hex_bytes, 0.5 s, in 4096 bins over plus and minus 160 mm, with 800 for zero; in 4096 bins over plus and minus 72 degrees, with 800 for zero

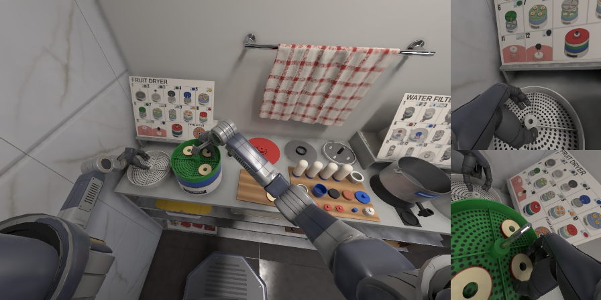R -77 547 448, 4 100 6, -63 -2 78, 33, tips 15 14 125, 15 80 125, 6 44 64, -10 42 58, -22 41 52. L -390 631 442, 39 91 15, 37 0 -93, 44, tips 15 -18 124, 24 -76 125, 6 -77 126, -10 -40 66, -21 -39 60. Base. Head 5 50. Camera 1500, 0 77 64, 100 0 0

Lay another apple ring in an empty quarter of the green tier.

80080080080080080094E7F476C8027FD88B8028008008008007E980A8008008008008008008008008008A1800800800800800800800800800800800800800800800800800800800800
